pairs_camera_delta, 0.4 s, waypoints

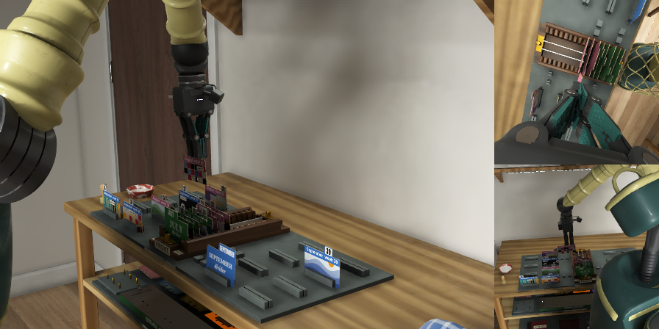R -114 -33 1573, 6 98 19, -82 15 -54, 0. Camera 541, -2 -97 -24

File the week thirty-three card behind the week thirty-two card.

position x=+58 y=+44 z=-50 rotation rx=-1.8 ry=+0.3 rz=-1.2 grip=-1
